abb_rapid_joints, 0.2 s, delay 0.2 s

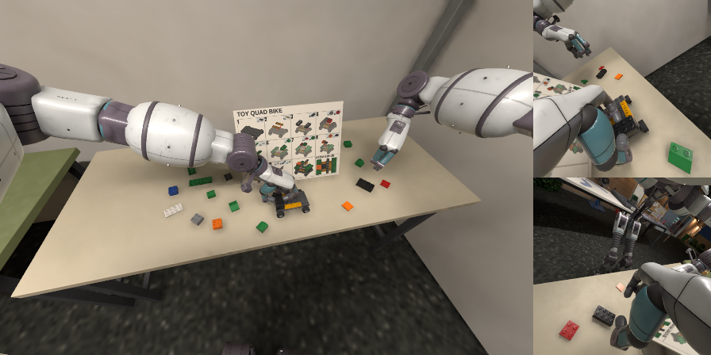R joints 118 48 -103 72 124 -98 -125, 723 -356 127, 0 -1 -100, -85 53 -1, 26, tips 24 26 133, 25 90 135, 9 55 93. L joints 120 41 -116 117 78 -32 5, 572 3 44, -6 2 -100, -28 96 3, 14, tips 25 -34 133, 26 -80 135, 9 -55 79. Torso joints 419. Base. Head 6 51. Camera 217 8 606, 63 7 -77, 11 -99 0
T_ROB_R: MoveAbsJ [118.0,47.6,-103.0,72.0,123.7,-98.3,-124.8], vmax, fine, tool0;
T_ROB_R: g_MoveTo 25.8;
T_ROB_R: Set_thumb [24.1,26.2,133.3];
T_ROB_R: Set_index [24.9,90.4,134.9];
T_ROB_R: Set_middle [8.6,54.5,92.6];
T_ROB_L: MoveAbsJ [119.6,41.3,-116.5,117.1,77.8,-31.6,5.4], vmax, fine, tool0;
T_ROB_L: g_MoveTo 13.5;
T_ROB_L: Set_thumb [24.6,-33.9,132.8];
T_ROB_L: Set_index [25.9,-80.4,135.2];
T_ROB_L: Set_middle [8.9,-55.3,78.7];
Set_torso [418.7];
Set_base [0.0,0.0,0.0];
Set_head [6.3,50.7];

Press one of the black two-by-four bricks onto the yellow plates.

T_ROB_R: MoveAbsJ [118.0,47.5,-103.0,72.0,123.7,-98.3,-124.8], vmax, fine, tool0;
T_ROB_R: Set_thumb [23.8,25.8,133.1];
T_ROB_R: Set_index [24.9,90.5,134.9];
T_ROB_R: Set_middle [8.0,54.4,92.5];
T_ROB_L: MoveAbsJ [120.0,41.1,-117.0,117.2,77.7,-31.3,5.8], vmax, fine, tool0;
T_ROB_L: g_MoveTo 0.0;
T_ROB_L: Set_thumb [25.3,-46.4,128.6];
T_ROB_L: Set_index [28.0,-66.1,129.6];
T_ROB_L: Set_middle [8.9,-55.4,78.6];
